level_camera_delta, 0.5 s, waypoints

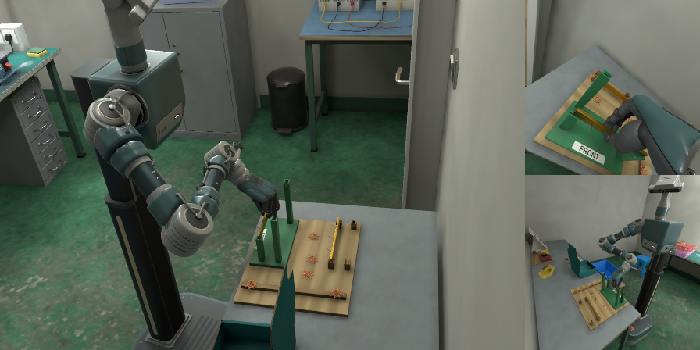R -88 1038 1266, 4 100 -3, 96 -5 -27, 1, tips 16 38 124, 24 53 126, 7 54 126, -10 43 56, -22 42 51. Base. Camera 1938, -6 58 81, 100 10 0

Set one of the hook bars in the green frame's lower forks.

R501505501497500501499t504520492i497488495m499490495r500499500l501499501 B500499500
